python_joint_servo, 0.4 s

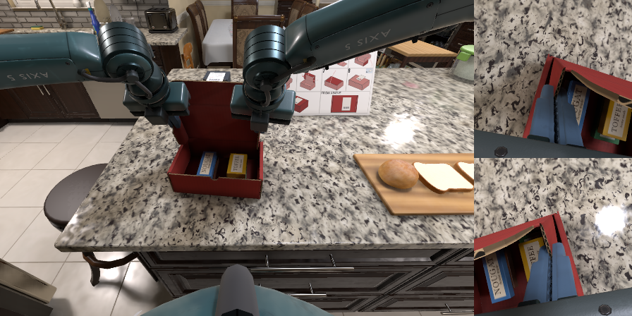R joints 132 14 -124 105 -88 61 96, 507 -53 1090, 52 -7 -85, -18 -98 -3, 2. L joints 112 42 -102 110 -103 74 71, 528 150 1090, 52 -2 -85, -1 -100 2, 2. Torso joints 414. Base. Head 0 42. Camera 113 0 1349, 74 0 -67, 0 -100 0
right.servo_j([2.307, 0.253, -2.164, 1.830, -1.528, 1.066, 1.679])
right.gripper.move(0.002)
left.servo_j([1.951, 0.726, -1.781, 1.914, -1.798, 1.291, 1.233])
left.gripper.move(0.002)
torso.move(0.414)
base.move(0.000, 0.000, 0.000)
head.move(0.001, 0.733)

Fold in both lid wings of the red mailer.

right.servo_j([2.356, 0.148, -2.259, 2.091, -1.955, 1.086, 2.214])
right.gripper.move(0.000)
left.servo_j([1.907, 0.827, -1.880, 2.225, -2.277, 1.252, 1.578])
left.gripper.move(0.000)
